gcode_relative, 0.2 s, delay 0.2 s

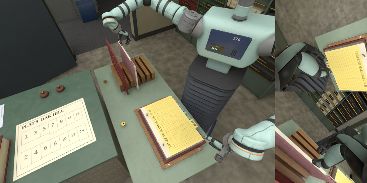R 232 -598 1152, 15 -8 -99, -85 49 -17, 23, tips 13 22 104, 17 57 105, 4 57 105. L 545 125 1109, -20 -76 -62, 18 -65 74, 30, tips 12 -18 104, 17 -60 105, 3 -60 105. Base. Camera 860 62 1736, -45 -43 -78, -60 80 -9

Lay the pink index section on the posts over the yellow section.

T1 G91 G1 X0.1 Y0.2 Z-20.1 A1.6 B2.4 C0.1 S22.9
